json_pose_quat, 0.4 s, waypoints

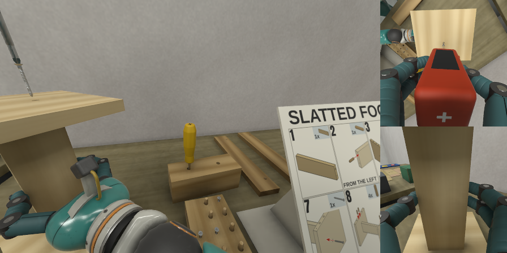R 381 228 896, 47 88 1, 88 -47 0, 63, tips 0 -42 145, 12 38 146, -12 38 146. L 400 225 1229, -3 1 -100, 54 84 -1, 35, tips 0 26 144, 12 -25 146, -12 -26 146. Base. Head 0 22. Camera 201 0 1068, 93 0 -38, 0 -100 0
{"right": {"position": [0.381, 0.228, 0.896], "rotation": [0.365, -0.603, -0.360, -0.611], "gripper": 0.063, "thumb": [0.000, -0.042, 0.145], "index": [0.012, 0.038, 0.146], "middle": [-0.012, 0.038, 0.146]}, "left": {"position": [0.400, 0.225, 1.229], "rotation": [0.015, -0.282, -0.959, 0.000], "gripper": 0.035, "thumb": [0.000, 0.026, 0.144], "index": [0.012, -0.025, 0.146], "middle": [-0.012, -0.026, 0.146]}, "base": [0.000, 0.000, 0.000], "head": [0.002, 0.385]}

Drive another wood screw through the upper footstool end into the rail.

{"right": {"gripper": 0.048, "thumb": [0.000, 0.009, 0.123], "index": [0.012, -0.006, 0.131], "middle": [-0.012, -0.005, 0.132]}, "left": {"position": [0.400, 0.226, 1.227], "gripper": 0.020, "thumb": [0.000, -0.018, 0.120], "index": [0.012, 0.014, 0.125], "middle": [-0.012, 0.013, 0.127]}}
